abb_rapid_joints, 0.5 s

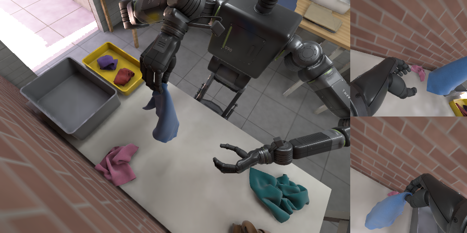R joints 97 29 -56 104 59 -103 63, 499 -88 483, 20 10 -97, 98 0 20, 0, tips 17 43 123, 22 57 125, 5 53 124, -12 50 122, -27 52 110. L joints 54 73 -73 113 121 -7 28, 467 183 241, 10 -93 -36, -99 -10 0, 50, tips 15 -14 125, 22 -79 126, 4 -79 126, -13 -80 122, -27 -82 109. Torso joints 350. Base. Camera 721 93 892, -38 -20 -90, -59 80 7
T_ROB_R: MoveAbsJ [97.3,28.8,-56.1,103.9,58.7,-102.5,62.9], vmax, fine, tool0;
T_ROB_R: g_MoveTo 0.0;
T_ROB_R: Set_thumb [16.8,43.2,122.8];
T_ROB_R: Set_index [22.3,56.7,125.1];
T_ROB_R: Set_middle [5.0,53.2,124.1];
T_ROB_R: Set_ring [-12.3,50.4,121.5];
T_ROB_R: Set_little [-27.3,52.1,109.5];
T_ROB_L: MoveAbsJ [53.8,73.4,-72.7,113.3,120.9,-6.6,28.2], vmax, fine, tool0;
T_ROB_L: g_MoveTo 49.7;
T_ROB_L: Set_thumb [14.7,-14.4,124.8];
T_ROB_L: Set_index [21.5,-79.0,125.5];
T_ROB_L: Set_middle [3.8,-79.2,125.8];
T_ROB_L: Set_ring [-12.8,-79.7,121.5];
T_ROB_L: Set_little [-27.1,-82.1,109.4];
Set_torso [350.3];
Set_base [0.0,0.0,0.0];

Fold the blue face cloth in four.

T_ROB_R: Set_thumb [19.4,71.6,107.5];
T_ROB_R: Set_index [19.6,38.3,116.8];
T_ROB_R: Set_middle [4.9,46.3,120.4];
T_ROB_R: Set_ring [-12.3,50.3,121.6];
T_ROB_R: Set_little [-27.3,52.0,109.5];
T_ROB_L: g_MoveTo 49.9;
T_ROB_L: Set_thumb [14.8,-14.7,124.8];
T_ROB_L: Set_index [21.5,-78.6,125.5];
T_ROB_L: Set_middle [3.8,-78.7,125.8];
T_ROB_L: Set_ring [-12.8,-79.4,121.6];
T_ROB_L: Set_little [-27.2,-81.7,109.3];
Set_base [-0.1,0.0,0.0];
